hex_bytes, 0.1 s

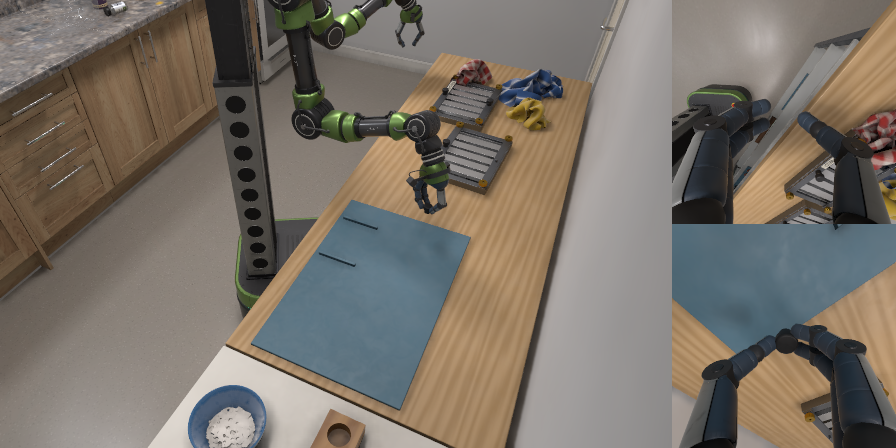R 259 942 1053, -1 100 -1, -54 0 84, 15, tips 0 -16 144, 12 16 146, -12 17 146. L 300 906 2033, 0 100 0, 100 0 3, 30, tips 0 24 145, 12 -23 146, -12 -23 147. Base. Camera 1904, 0 69 72, 100 0 0

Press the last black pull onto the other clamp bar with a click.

6BB8388047F880A761FEA800800800800800800800800800800800800800800800C36800800800800800800800800800800800800
